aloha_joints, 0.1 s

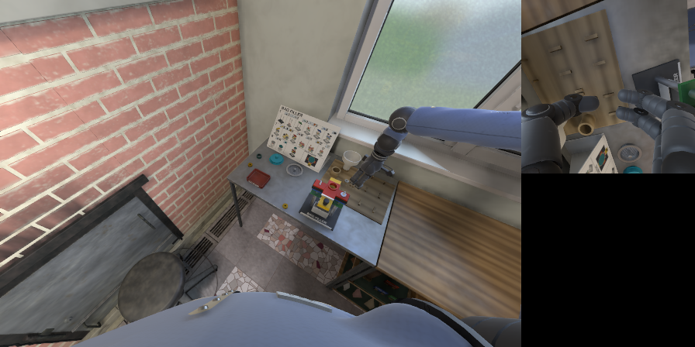R joints 95 61 -116 102 -68 -3 5, 693 -485 951, 0 0 -100, -58 82 0, 26, tips 0 -25 158, 15 24 160, -15 24 160. Torso joints 862. Base. Head 2 50. Camera 133 -7 1673, 64 3 -77, 4 -100 -1
[1.655, 1.068, -2.030, 1.786, -1.188, -0.052, 0.084, 0.17, 0.000, -0.025, 0.158, 0.015, 0.024, 0.160, -0.015, 0.024, 0.160, 0.862, 0.000, 0.000, 0.000, 0.036, 0.873]

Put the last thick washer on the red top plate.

[1.620, 1.003, -2.049, 1.654, -1.130, -0.028, 0.149, 0.17, 0.000, -0.025, 0.159, 0.015, 0.024, 0.160, -0.015, 0.024, 0.160, 0.858, 0.000, 0.000, 0.000, 0.036, 0.873]
